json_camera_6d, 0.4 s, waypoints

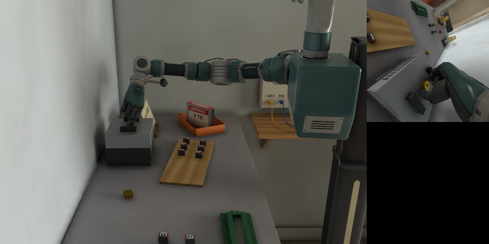R -201 1 1493, -38 89 27, 21 36 -91, 13, tips 15 27 124, 15 68 125, 6 43 74, -11 40 66, -21 39 60. Base. Camera 690, -1 -93 -37
{"arm": {"position": [-0.201, 0.001, 1.493], "rotation": [0.903, 0.286, 0.321, 0.207, 0.364, -0.908], "gripper": 0.013, "thumb": [0.015, 0.027, 0.124], "index": [0.015, 0.068, 0.125], "middle": [0.006, 0.043, 0.074], "ring": [-0.011, 0.040, 0.066], "little": [-0.021, 0.039, 0.060]}, "base": [0.000, 0.000, 0.000]}

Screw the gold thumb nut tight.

{"arm": {"position": [-0.201, 0.000, 1.492], "rotation": [0.808, 0.427, -0.405, -0.553, 0.314, -0.772], "gripper": 0.000, "thumb": [0.016, 0.037, 0.122], "index": [0.017, 0.057, 0.122], "middle": [0.006, 0.044, 0.069], "ring": [-0.010, 0.040, 0.061], "little": [-0.020, 0.040, 0.055]}, "base": [0.000, 0.000, 0.000]}
